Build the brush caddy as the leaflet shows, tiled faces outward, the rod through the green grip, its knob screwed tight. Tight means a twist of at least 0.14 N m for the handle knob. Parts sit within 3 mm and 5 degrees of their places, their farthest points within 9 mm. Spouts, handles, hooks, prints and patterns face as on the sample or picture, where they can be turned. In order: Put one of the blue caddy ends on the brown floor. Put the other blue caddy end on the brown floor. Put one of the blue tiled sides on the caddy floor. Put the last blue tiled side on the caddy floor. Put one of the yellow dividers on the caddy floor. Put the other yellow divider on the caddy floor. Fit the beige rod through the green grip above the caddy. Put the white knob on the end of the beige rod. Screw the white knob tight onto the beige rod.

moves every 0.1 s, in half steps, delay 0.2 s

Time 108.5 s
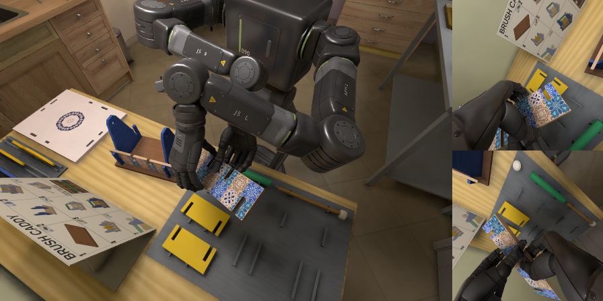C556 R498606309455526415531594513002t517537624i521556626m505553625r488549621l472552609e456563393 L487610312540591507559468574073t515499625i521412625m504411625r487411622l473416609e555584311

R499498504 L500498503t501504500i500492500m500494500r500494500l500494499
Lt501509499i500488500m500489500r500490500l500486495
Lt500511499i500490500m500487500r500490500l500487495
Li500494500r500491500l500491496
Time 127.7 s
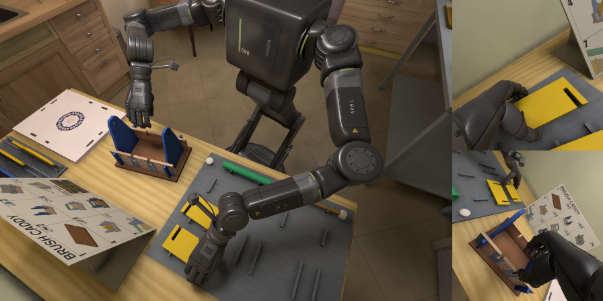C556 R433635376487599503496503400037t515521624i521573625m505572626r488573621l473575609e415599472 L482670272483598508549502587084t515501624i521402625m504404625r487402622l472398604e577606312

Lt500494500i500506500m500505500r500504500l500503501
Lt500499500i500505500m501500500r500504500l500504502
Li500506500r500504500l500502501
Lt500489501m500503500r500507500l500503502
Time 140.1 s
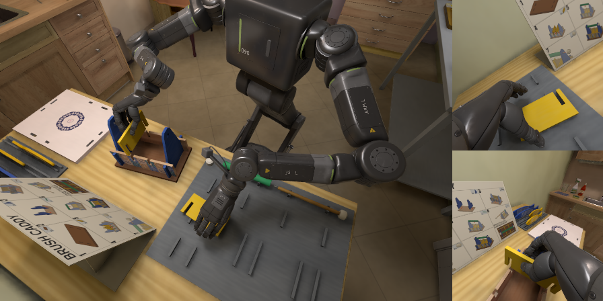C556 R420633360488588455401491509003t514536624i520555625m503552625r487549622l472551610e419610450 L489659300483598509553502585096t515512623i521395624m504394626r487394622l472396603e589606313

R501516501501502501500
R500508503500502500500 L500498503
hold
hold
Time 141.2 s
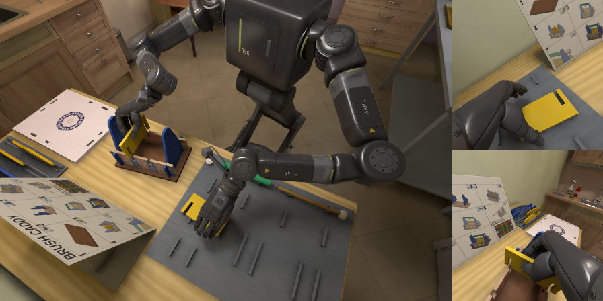C556 R420638360484589457401488512003t514536624i520555625m503552625r487549622l472551610e420612448 L489659300483598509553502585096t515512623i521395624m504394626r487394622l472396603e589606313

R501510501
R501510501t500529487i500481491
R500508503t501533484i499478489m502491495
R500508503t502536481i500476488m502490495r501494497
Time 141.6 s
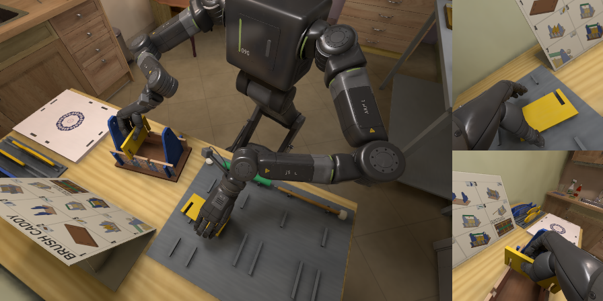C556 R420640360484589457401488512003t514536624i520555625m503552625r487549622l472551610e421614448 L489659300483598509553502585096t515512623i521395624m504394626r487394622l472396603e589606313

R500508503t503538479i499475487m501490494
R501510501i498477488
R501510501r502495497
R501510501
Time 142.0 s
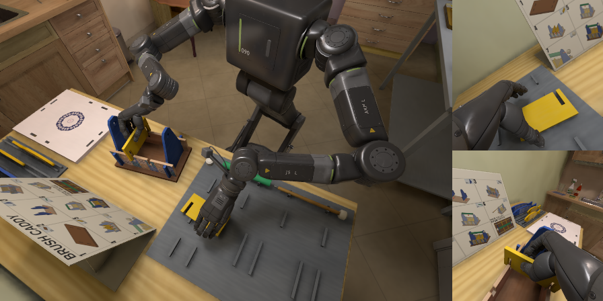C556 R420642360484589457401488512003t515536624i521554625m505552625r487549622l472551610e421615449 L489659300483598509553502585096t515512623i521395624m504394626r487394622l472396603e589606313

R501510501t502538480m501490495r502494497
R501510501r501492496e499498501
R500510503
R500510503
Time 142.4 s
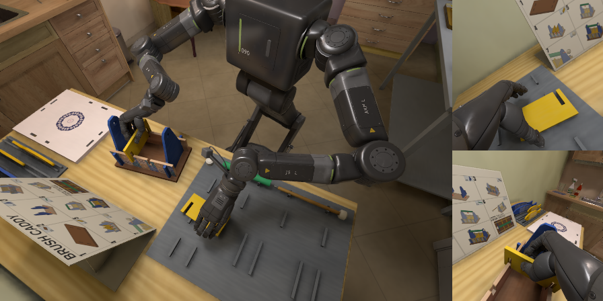C556 R420645360484589457401488512003t515536624i521554625m504552625r488550622l472551610e422616449 L489659300483598509553502585096t515512623i521395624m504394626r487394622l472396603e589606313

R500512503
R501512501i498476488r502494497
R501512501
R501512501
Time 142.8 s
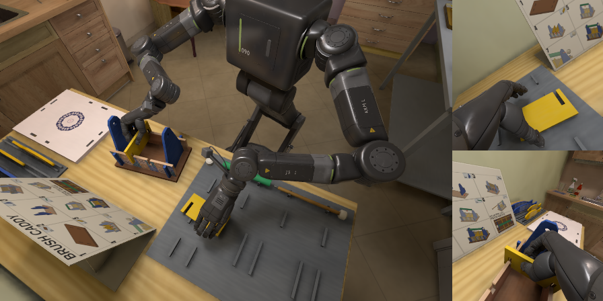C556 R420647360484589457401488512003t515536624i521554625m504552625r486549622l472551610e422616450 L489659300483598509553502585096t515512623i521395624m504394626r487394622l472396603e589606313

R501510501t502537480i498476487r502492496
R501510501
R501512501
R501512501
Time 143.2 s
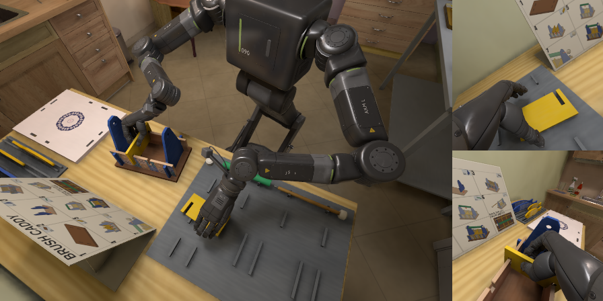C556 R420649360484589457401488512003t515536624i521555625m504552625r487549622l472551610e422617450 L489659300483598509553502585096t515512623i521395624m504394626r487394622l472396603e589606313

R501512501
R501510501
R503510500
R501510501
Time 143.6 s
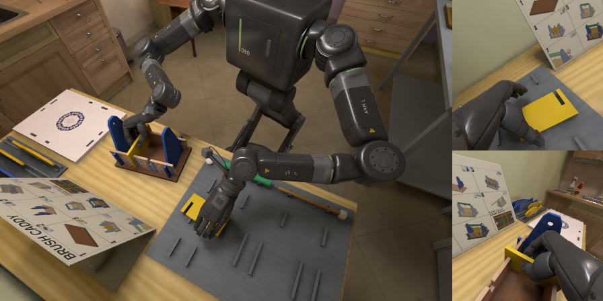C556 R420652360484589457401488512003t515536624i521554625m504552625r487549622l472551610e422618450 L489659300483598509553502585096t515512623i521395624m504394626r487394622l472396603e589606313

R501510501
R501512501
R503512500
R503512500
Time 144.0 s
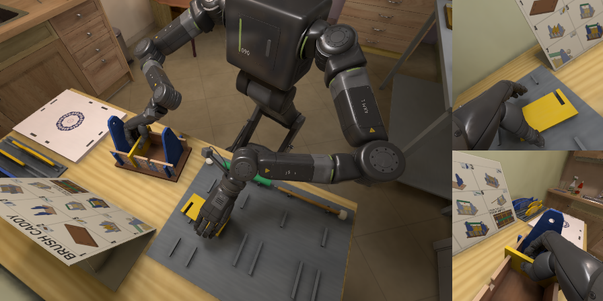C556 R420654360484589457401488512003t515536624i521554625m504552625r487549622l472551610e423619451 L489659300483598509553502585096t515512623i521395624m504394626r487394622l472396603e589606313

R503512500
R501512501
R501512501
R501512501
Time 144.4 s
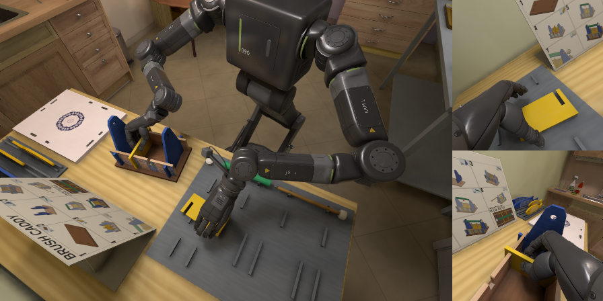C556 R420656360484589457401488512003t515536624i521554625m504552625r487549622l472551610e424620451 L489659300483598509553502585096t515512623i521395624m504394626r487394622l472396603e589606313

R503512500
R503514500e500500497
R503516500
R500498500
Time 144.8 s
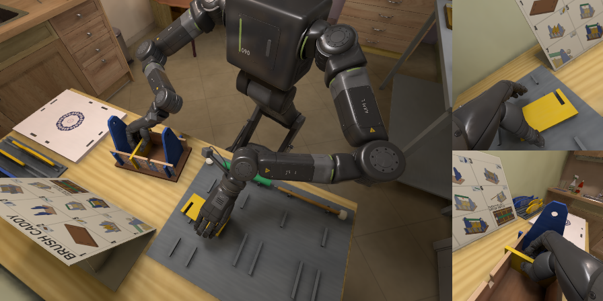C556 R420658360484589457402488512002t515536624i521554625m504552625r487549622l472551610e424621451 L489659300483598509553502585096t515512623i521395624m504394626r487394622l472396603e589606313

hold
hold
hold
hold
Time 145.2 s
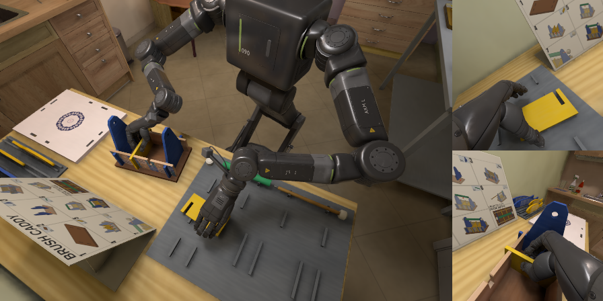C556 R420658360484589457401488512002t515536624i521554625m504552625r487549622l472551610e423620451 L489659300483598509553502585096t515512623i521395624m504394626r487394622l472396603e589607313

hold
R501500501t500525489i499483492m501494497r502495497 L503522500t500497501i500504501m500503500r500503500l500503502
Rt500506498i500496498m500498499r500499499 L504544499t500496501m500504500r500505500
Rt500499500i500501500m500501500r500501500l500501500 L501552501i500504501m500501500r500504500
R501496501t500499500i499501500m500502500r499501500l500502500 L497540503t500483503i499509502m500505500
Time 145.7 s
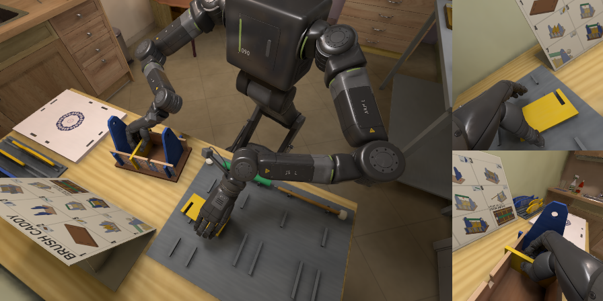C556 R420658360484589457401488512003t515536624i521555625m504552625r487549622l472551610e423620451 L489661300483598508553502585096t515511623i521396625m504395625r487395622l472397603e589607313

R501474501t499499500i499502500m500502500r500502500l500503500 L497522503t499499500i499500500m500502500
R503446500t499498500i500502500m500502500r500503500l500503500 Li500498499
R510418501t500494500i500507500m500509500r500508500l500508500
R517404500t500495500r501511500l501509500
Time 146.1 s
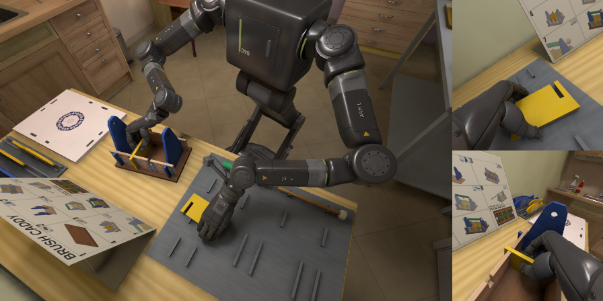C556 R420656360484589458401489512008t515533624i521557626m504555625r486551622l472553610e423620451 L489670300483598509553502585083t515500626i521404627m504400625r487399622l472399604e589611315

R524404498t500498500l500509500 Li500499500
R524416498r501506500l500507500
R518434498m500501500e496470470
R514452500 L500498503
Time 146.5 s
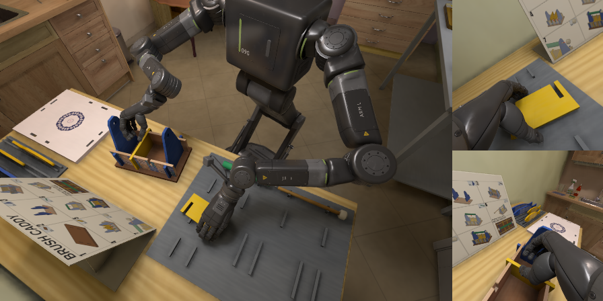C556 R423638360484589457401488512020t515528624i521564626m504563625r487561622l473562610e422614446 L489670300483598509553502585092t515507624i521399625m504400625r487399622l472399604e589611315

R510474501
hold
hold
R499498501
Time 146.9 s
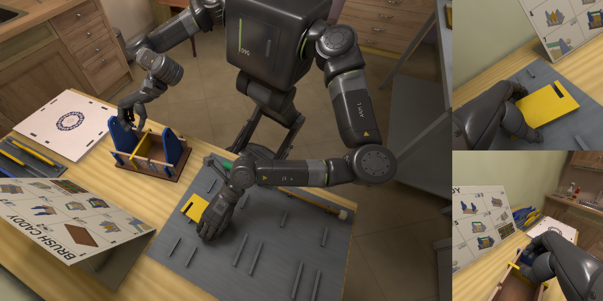C556 R426628359484589457401488512020t515529624i521564626m504564625r488564622l472566610e421610442 L489670300483598509553502585092t515507624i521399625m504400625r487399622l472399604e589611315

hold
hold
R500498503
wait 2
Lt500497500i500503500m500502500r500502500l501501501
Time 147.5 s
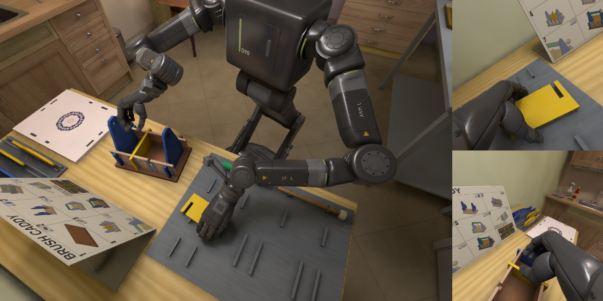C556 R426627359484589457401488512020t515529624i521564626m504564625r488564622l472566610e421610442 L489670300483598509553502585092t515507624i521399625m504400625r487399622l472399604e589611315

Lt500495500i500505500m500505500r500505500l501503502
Lt500495500i500505500l500504502
Lt500495500i500504500m500505500r500505500l500504502
Lt500495500i500505500m499500500r500505500
R500498503 Lt500495500r500505500l500504502
Lt500495500i500504500m500499500r500505500l500504502
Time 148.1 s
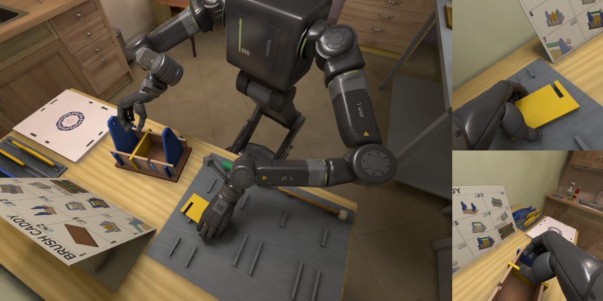C556 R426628359484589457401488512020t515529624i521564626m504564625r488564622l472566610e421610442 L489670300483598509553502585081t515501624i521405625m504404625r487404622l472403606e589611315

Lt500495500i500505500r500505500l500504502
Lt500501500i501500500r500499500l500504501
Lt501483500i500508501m500505500r500502500l500501500
Lt502465496i500516500m500510500r500504500l500499500
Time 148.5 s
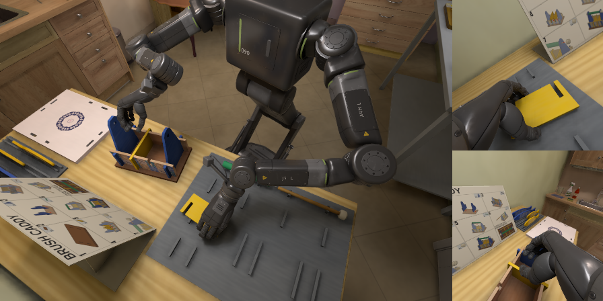C556 R426628359484589457401488512020t515529624i521564626m504564625r488564622l472566610e421610442 L489670300483598509553502585076t515497624i521410625m504403625r487409622l472409609e589611315

Lt503452489i499525498m500514499r500506500
Lt502455490i499526498r501507500l501502501
Lt502455489i499531497m500513499r501509500l501506502
Li500532496l501504501
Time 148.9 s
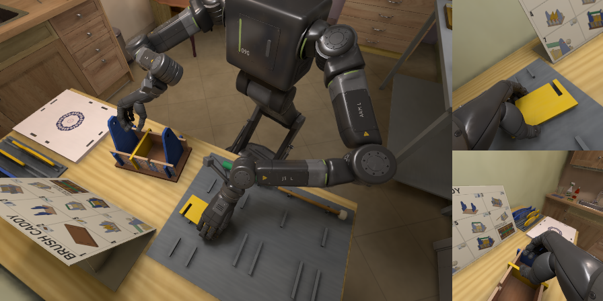C556 R426628359484589457401488512020t515529624i521564626m504564625r488564622l472566610e421610442 L489670300483598508553502585070t516492625i521408625m504406625r487408621l472408608e589611315

Ll500504501
Lt501455488i500531497
hold
hold
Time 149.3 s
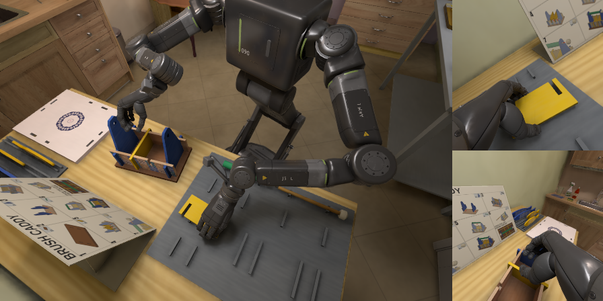C556 R426628359484589457401488512020t515529624i521564626m504564625r488564622l472566610e421610442 L489670300483598508553502585069t517492625i521409625m504408625r487409622l473411609e589611315

R507490501506494503500t500497501i500503500m500503500r500504500l500503500 Lt500453488m500510499r501508500l501500500
R514480500510486507500t500492501i500508500m500508500r500509500l500509500
R520470497516478510500t500493500m500508500
R523464497520472511500 Lt499454488l500501500
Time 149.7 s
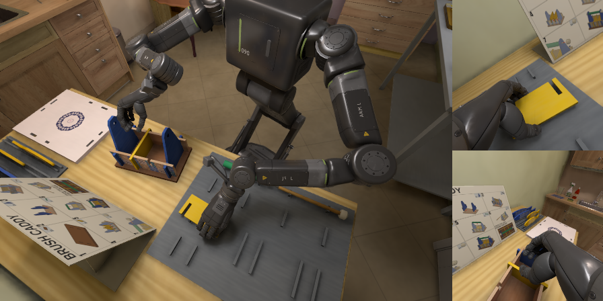C556 R426627359484590459401487510021t515528624i521565626m504565625r488565622l472567610e421610442 L489670300483598509553502585069t517493625i521409625m504409625r487409622l473412609e589611315

R525462497520470511500
R527462498520472511500
R527462498521472513500e493454482
R525462497521470513500e490434485
